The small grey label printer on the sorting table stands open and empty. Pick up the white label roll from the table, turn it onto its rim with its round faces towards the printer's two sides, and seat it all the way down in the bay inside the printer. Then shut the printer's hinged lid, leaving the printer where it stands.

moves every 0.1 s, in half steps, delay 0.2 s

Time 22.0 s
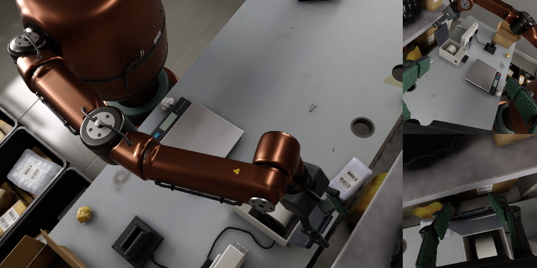C566 R545713278547581465440500420075e430669323 L535637413469558425406494534138e523664510

R465518524
R443498540
R426496553
R414506561
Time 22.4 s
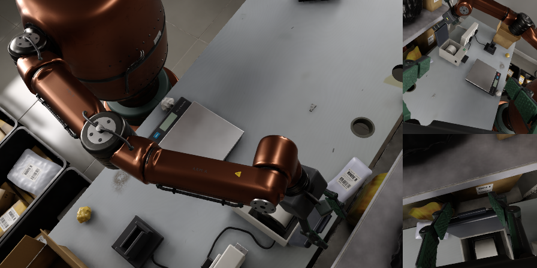C566 R542717281548580463440500420075e424669317 L535637413469558425406494534138e523664510

R411518563e417476446
R411530563e420478454
R414540561
R418550558
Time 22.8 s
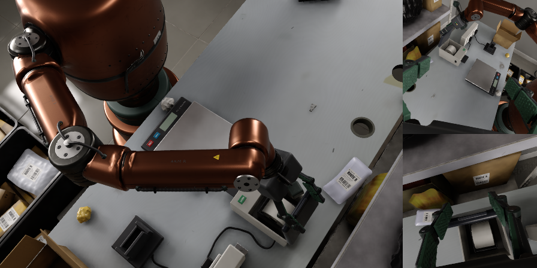C566 R529718290549579463440500420075e410665308 L535637413469558425406494534138e523664510

R424558554
R436566546
R451566537
R464560528
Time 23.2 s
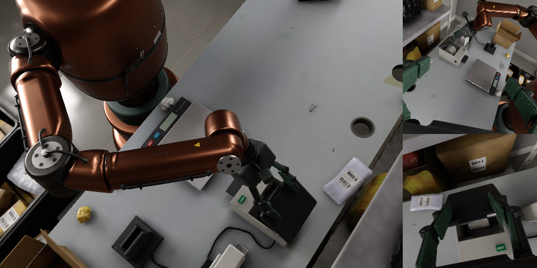C566 R517727299548579463440500420075e401665303 L535637413469558425406494534138e523664510

R473552521
R481542513
R487536510
R490528507
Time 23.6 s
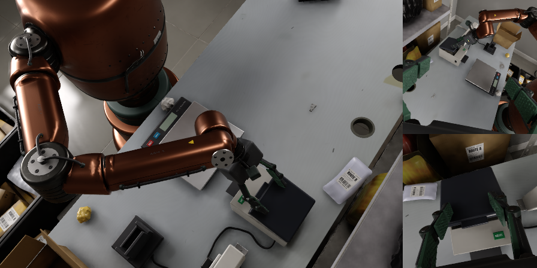C566 R512735303548580464440500420075e398668301 L535637413469558425406494534138e523664510

R494522504
R495516502
R497512503
R497510503
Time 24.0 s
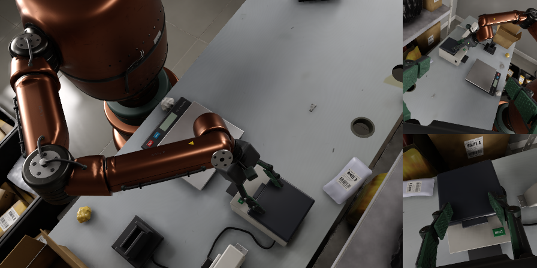C566 R511740304548580464440500420075e398670301 L535637413469558425406494534138e523664510

R497508501
R497506501
R497506501
hold
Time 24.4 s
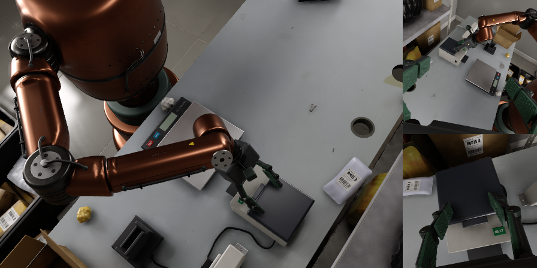C566 R510741304548580464440500420075e398670301 L535637413469558425406494534138e523664510

R500504500
R500504500
hold
hold
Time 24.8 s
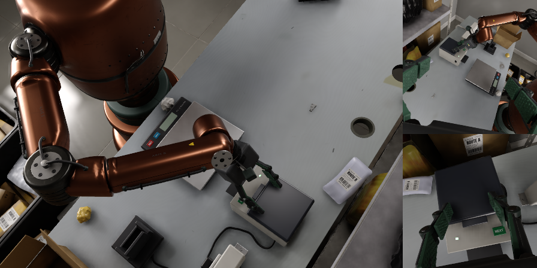C566 R510742304548580464440500420075e398671301 L535637413469558425406494534138e523664510

R498504499
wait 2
R497478503500500500505
R490450507500500500528
R477416516
R464398528500500500540e471438500
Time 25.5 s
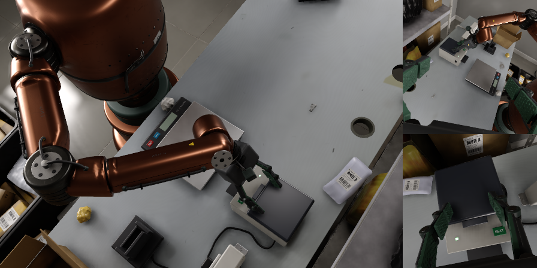C566 R510741304548580464440500420077e397670301 L535637413469558425406494534138e523664510

R453396536500500500538e465438500
R448406538500500500540
R452422535501500503534
R458436530
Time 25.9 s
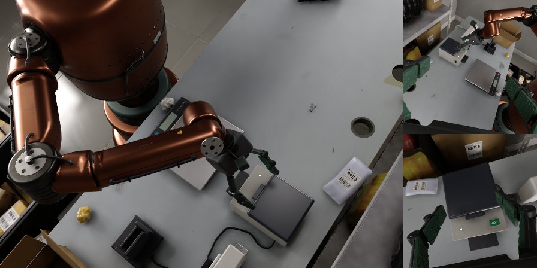C566 R505726308548580464440500420109e392661300 L535637413469558425406494534138e523664510

R472456518
R484478511
R494490504500500500500
hold
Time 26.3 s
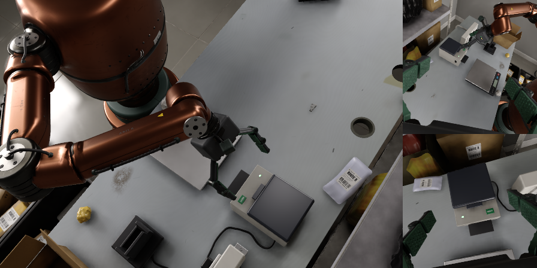C566 R499716313548580464440500420138e388656300 L535637413469558425406494534138e523664510

hold
hold
hold
R500500500
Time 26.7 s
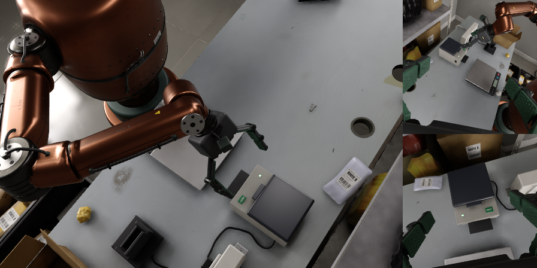C566 R498716313548580464440500420138e388656300 L535637413469558425406494534138e523664510

hold
hold
hold
hold
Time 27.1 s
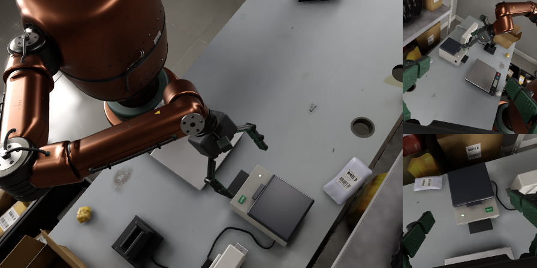C566 R498716313548580464440500420138e388656300 L535637413469558425406494534138e523664510

hold
hold
hold
hold
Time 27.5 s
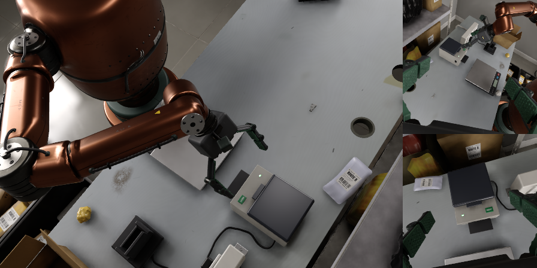C566 R498716313548580464440500420138e388656300 L535637413469558425406494534138e523664510

done
